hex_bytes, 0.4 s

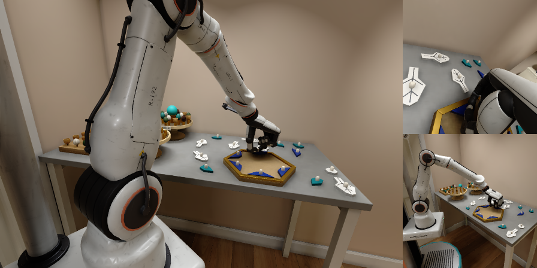R 263 332 763, 5 100 3, 89 -6 45, 0, tips 24 50 154, 26 81 157, 9 62 100, -14 58 89, -30 56 80. Base. Camera 361, 1 32 95, 100 -3 0

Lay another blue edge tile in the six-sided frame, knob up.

80F7FE835800800800FA18007D68087FF82B809800800800800800800800800800800800800
